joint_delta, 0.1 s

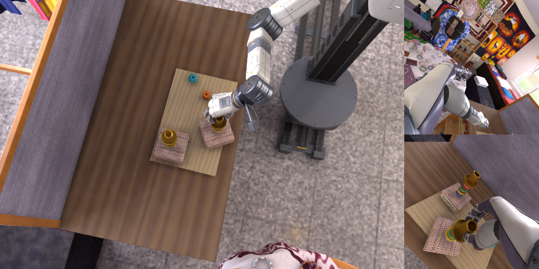R joints 28 42 -4 89 6 -102 64, 549 -544 196, 0 0 -100, 28 -96 0, 20, tips 14 28 124, 24 64 126, 7 63 125, -10 41 57, -22 41 51. L joints 52 13 -18 117 38 -74 92, 586 19 552, 25 -95 -20, -97 -26 -2, 96, tips 15 12 123, 21 -106 124, 4 -106 125, -13 -107 122, -28 -104 102. Torso joints 843. Camera 947 -542 1409, -26 -4 -96, -20 98 2

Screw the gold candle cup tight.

R541473484459444443568485t504521493i498489496m500492497r500500500l500500500 L500499499501499500501500
